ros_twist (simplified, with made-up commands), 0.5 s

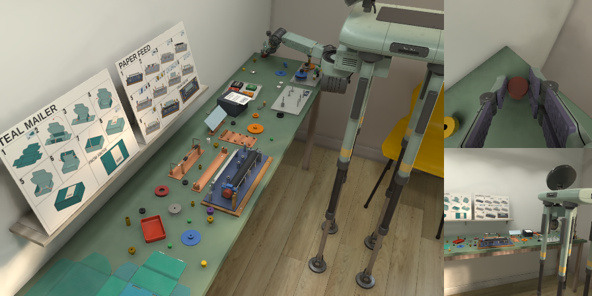R 758 -629 810, 50 -50 -70, -71 -71 0, 30. Base. Camera 16 1574 1826, 34 -72 -61, -91 -42 0

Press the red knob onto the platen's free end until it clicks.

twist: {linear: {x: 0.000, y: 0.000, z: 0.000}, angular: {x: 0.00, y: 0.00, z: 0.00}}
gripper: {position: 0.000}
cmd_vel: {linear: {x: 0.000, y: 0.000}, angular: {z: 0.000}}
